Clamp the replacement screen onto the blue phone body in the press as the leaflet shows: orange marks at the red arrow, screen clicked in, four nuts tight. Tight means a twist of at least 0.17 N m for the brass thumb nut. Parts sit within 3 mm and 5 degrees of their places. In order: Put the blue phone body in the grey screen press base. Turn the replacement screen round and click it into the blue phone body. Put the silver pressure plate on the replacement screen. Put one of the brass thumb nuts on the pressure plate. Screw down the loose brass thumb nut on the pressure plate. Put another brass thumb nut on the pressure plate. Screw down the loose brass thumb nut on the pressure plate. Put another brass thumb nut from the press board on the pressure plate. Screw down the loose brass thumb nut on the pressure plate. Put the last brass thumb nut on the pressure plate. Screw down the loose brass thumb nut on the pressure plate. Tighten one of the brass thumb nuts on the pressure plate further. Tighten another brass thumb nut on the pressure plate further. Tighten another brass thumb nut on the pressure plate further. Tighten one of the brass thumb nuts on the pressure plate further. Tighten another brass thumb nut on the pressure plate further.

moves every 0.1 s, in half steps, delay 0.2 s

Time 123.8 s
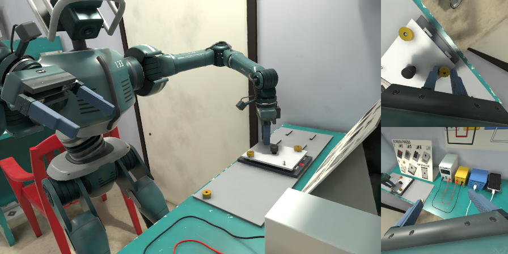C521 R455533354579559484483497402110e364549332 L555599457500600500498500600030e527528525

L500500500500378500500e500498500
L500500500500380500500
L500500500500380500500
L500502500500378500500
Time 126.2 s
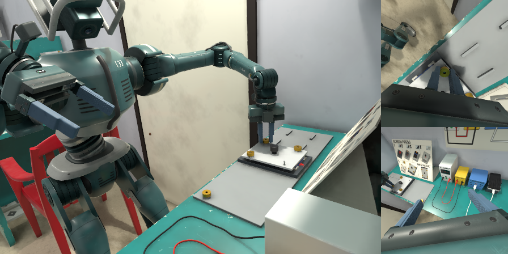C521 R455533354579559484483497402110e363549332 L555599457500600500600500493022e527529525

L500500500500598500500
L500500500500612500500
L500500500500614500500
L500500500500614500500
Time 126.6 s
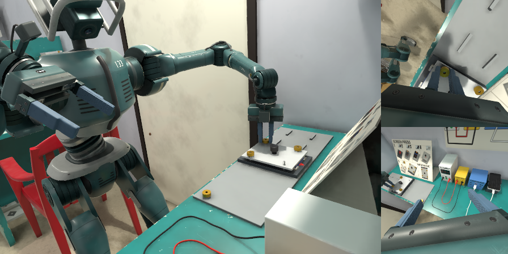C521 R455533354579559484483497402110e364549332 L555599457500600500589500455021e527528525

L500500500500614500500
L500500500500614500500e500498500
L500500500500614500500
L500500500500614500500
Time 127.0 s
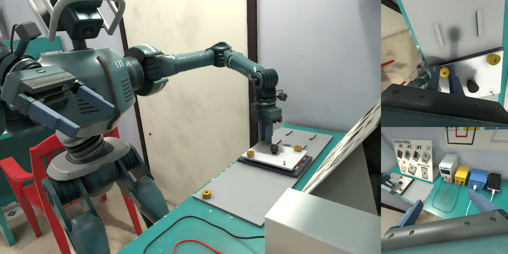C521 R455533354579559484483497402110e364549332 L555599457500600500526500403021e527529525

L500500500500614500500e500494497
L500500500500614500500
L500500500500614500500
L500500500500614500500
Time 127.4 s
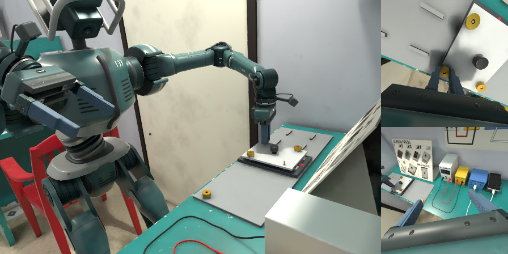C521 R455533354579559484483497402110e363549332 L555599457500600500445500417021e527528525

L500500500500614500500
L500500500500614500500
L500500500500614500500e499494501
L500500500500616500500
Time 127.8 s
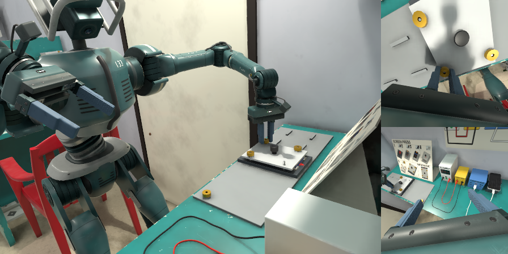C521 R455533354579559484483497402110e364549332 L555599457500600500401500486021e527529525

L500500500500616500500
L500500500500614500500
L500500500500614500500
L500500500500614500500e500498500
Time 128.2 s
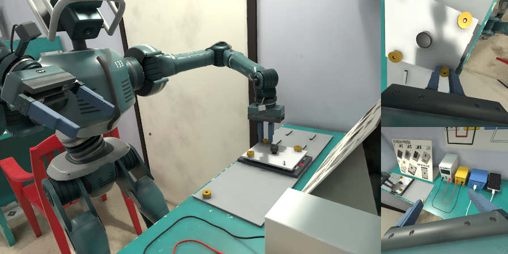C521 R455533354579559484483497402110e364549332 L555599457500600500424500565021e527528525

L500500500500614500500
L500500500500614500500
L500500500500614500500
L500500500500614500500e499494501
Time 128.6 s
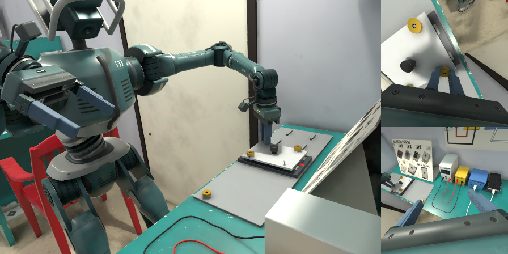C521 R455533354579559484483497402110e363549332 L555599457500600500498500600021e527528525

L500500500500596500500
L500500500500554500500
hold
hold
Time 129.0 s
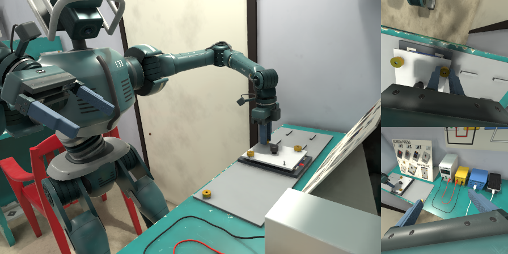C521 R455533354579559484483497402110e364549332 L555599457500600500570500571021e527528525

L500500500500500500515
L500500500500500500509
hold
hold
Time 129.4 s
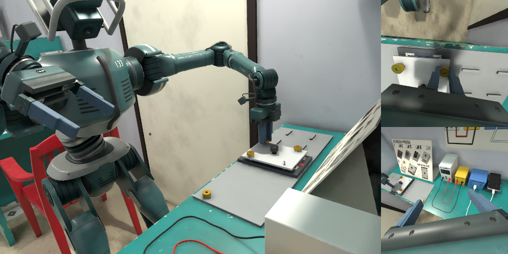C521 R455533354579559484483497402110e364549332 L555599457500600500576500565022e527528525

L500500500500496500500
L500500500500460500500
L500500500500412500500
L500500500500386500500
